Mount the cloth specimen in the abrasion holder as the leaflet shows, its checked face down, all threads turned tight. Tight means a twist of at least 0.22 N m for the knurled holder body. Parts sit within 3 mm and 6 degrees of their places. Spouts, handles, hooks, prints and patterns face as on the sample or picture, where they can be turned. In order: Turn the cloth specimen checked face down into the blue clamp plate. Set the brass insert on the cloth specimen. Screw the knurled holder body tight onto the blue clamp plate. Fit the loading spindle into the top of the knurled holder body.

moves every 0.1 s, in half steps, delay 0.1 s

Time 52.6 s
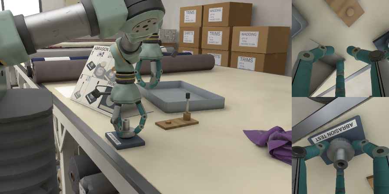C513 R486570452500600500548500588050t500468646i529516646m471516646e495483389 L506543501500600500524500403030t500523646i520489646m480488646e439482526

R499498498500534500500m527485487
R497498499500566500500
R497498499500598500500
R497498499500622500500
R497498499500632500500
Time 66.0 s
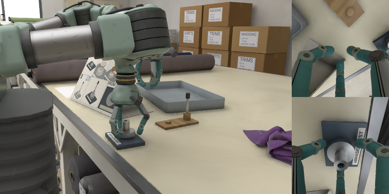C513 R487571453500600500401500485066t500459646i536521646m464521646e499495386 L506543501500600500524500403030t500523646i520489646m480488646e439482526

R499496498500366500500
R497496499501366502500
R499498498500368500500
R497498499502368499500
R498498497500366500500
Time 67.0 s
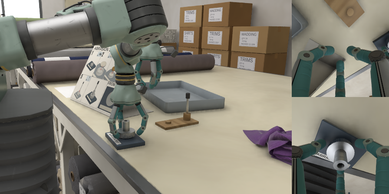C513 R486571453500600500556500417066t500459646i536521646m464521646e497487388 L506543501500600500524500403030t500523646i520489646m480488646e439482526

R498498497500450500500
R499498498500476500500
hold
Rt500503500i497498500m503498500
Rt500511500i490494500m510494500
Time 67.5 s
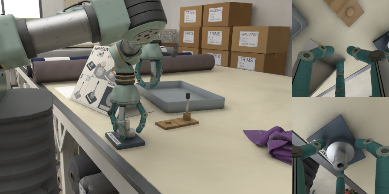C513 R486571453500600500578500438066t500459646i536521646m464521646e497487388 L506543501500600500524500403030t500523646i520489646m480488646e439482526

hold
Rt500502500i499499500m501499500
Rt500505498i492496497m509495497
Rt500515495i481489492m520488492
Rt500523491i471483485m530482485
Ri472484486
R499496498500504500500
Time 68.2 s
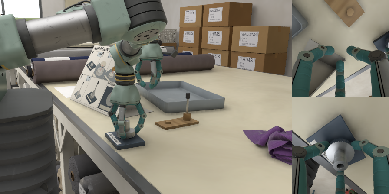C513 R486572453500600500578500437050t500467646i529516646m471517646e497487388 L506543501500600500524500403030t500523646i520489646m480488646e439482526

R499496498500522500500i473485487m528484486
R499496498500546500500
R499496498502582499500
R499498498502608499500
R499498498502624499500
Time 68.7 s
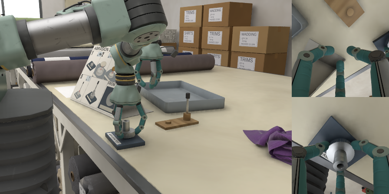C513 R486572453500600500554500416050t500468646i529516646m471517646e497487388 L506543501500600500524500403030t500523646i520489646m480488646e439482526

R499498498500630500500
R499500498500632500500
R499500498500632500500
R499500498500630500500
R499500498500630500500
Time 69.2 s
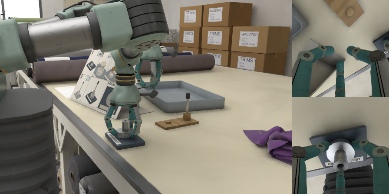C513 R487572453500600500451500413050t500468645i529516646m471517646e498492387 L506543501500600500524500403030t500523646i520489646m480488646e439482526

R501502497500630500500
R501502497500632500500i472486487
R501502497500632500500
R499502498499632498500
R499502498499630498500
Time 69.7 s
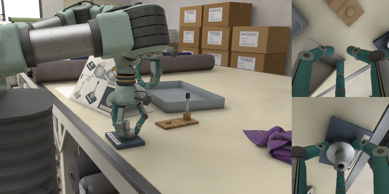C513 R487572453499600500401499483050t500468645i529516646m471517646e499495386 L506543501500600500524500403030t500523646i520489646m480488646e439482526

R499504498499630498500
R499504498500632500500
R498504497500628500500
R498504497500610500500i471487486m526482486
R498504497500584500500
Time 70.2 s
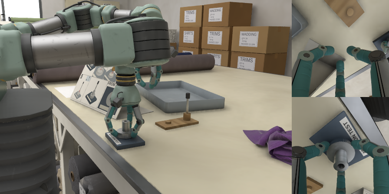C513 R487572453500600500437500577050t500468645i531514646m473519645e500502385 L506543501500600500524500403030t500523646i520489646m480488646e440482526

R498504497500552500500i469489487m524480487
R498504497
Ri467492487m522478488
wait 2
Rt500511497i483494495m512489495
Rt500499500i500499500m501500500
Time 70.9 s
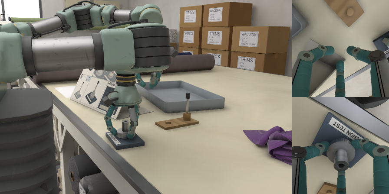C513 R487572453500600500455500589050t500468645i531514646m473519645e500503384 L506543501500600500524500403030t500523646i520489646m480488646e439482526

Rt500498500i501500500m499501500
Rt500497500i502501500m498501500
Rt500497500i502502500m497501500
Rt500492500i505505500m492503500
Rt500493501i505506501m491502501
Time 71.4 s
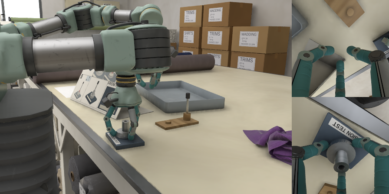C513 R487573452500600500456500590059t500463646i535516646m470521646e500504384 L506543501500600500524500403030t500523646i520489646m480488646e439482526

Rt500494501i503505501
Ri501504501m496500501
hold
Rt500499500i500502500
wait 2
R499484498m499499500
R499466498
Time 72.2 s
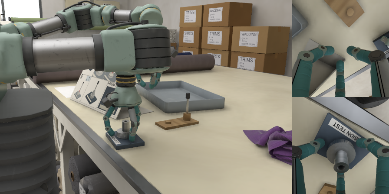C513 R487573452500600500456500590071t500456646i538522647m463522647e500504384 L506543501500600500524500403030t500523646i520489646m480488646e439482526

R499442498
R496428498
R496432498
R496446498
R499470498
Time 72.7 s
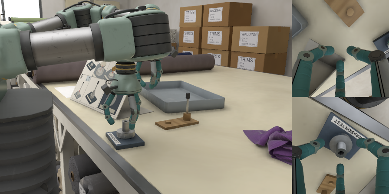C513 R486561452500600500456500590071t500456646i538522647m462521647e500495383 L506543501500600500524500403030t500523646i520489646m480488646e439482526

hold
hold
hold
B500499499
B502494490
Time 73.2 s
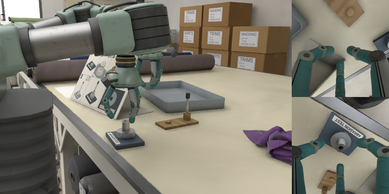C513 R487558452500600500456500590071t500456646i538522647m462521647e499494383 L506543501500600500524500403030t500523646i520489646m480488646e439482526

B506485474
B509474456
B512466442
B513461434
B514460433
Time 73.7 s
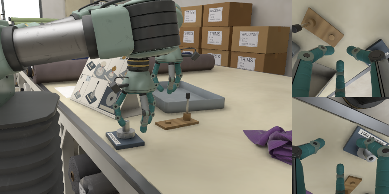C513 R501559424499600500471500596071t500456646i538522647m462521647e502494353 L528543469499600500509500400030t500523646i520489646m480488646e466482503

B512463439
L492494507 B510470450
B506480466
B503492485
hold
